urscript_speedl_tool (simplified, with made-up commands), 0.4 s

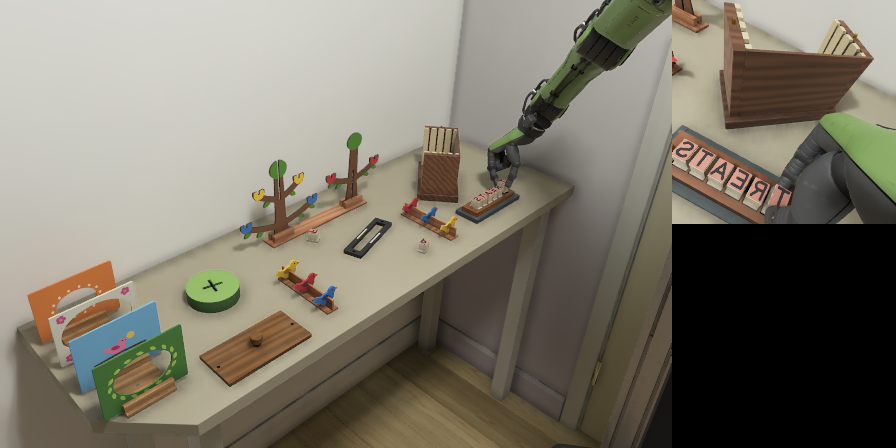R 420 770 1410, 3 95 -31, -69 25 68, 8, tips 16 30 124, 16 61 126, 6 45 62, -10 43 56. Base. Camera 818, 1 54 84, 100 -2 0

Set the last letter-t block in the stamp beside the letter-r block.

speedl(in_tool([-0.002, 0.001, 0.011, -0.03, -0.01, 0.00]), a=5)
rq_move(255)
set_thumb([0.000, 0.000, 0.000])
set_index([0.000, 0.000, 0.000])
set_middle([0.000, 0.000, 0.000])
set_ring([0.000, 0.000, 0.000])
set_base([0.000, 0.000, 0.000])
